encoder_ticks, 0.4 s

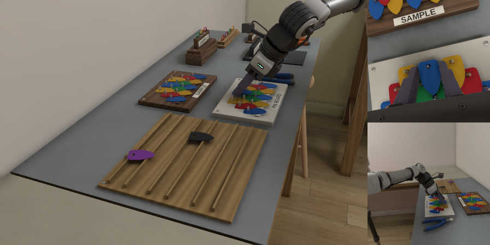R joints 82 96 -92 133 -118 68 65, 701 -114 838, 55 -8 -83, -13 -99 0, 33. Torso joints 541. Camera 598 741 1230, 26 -83 -50, -96 -28 -4
2985,3138,1002,3560,710,2826,2791,33,541

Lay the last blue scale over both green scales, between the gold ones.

2984,3134,996,3560,703,2824,2793,48,541
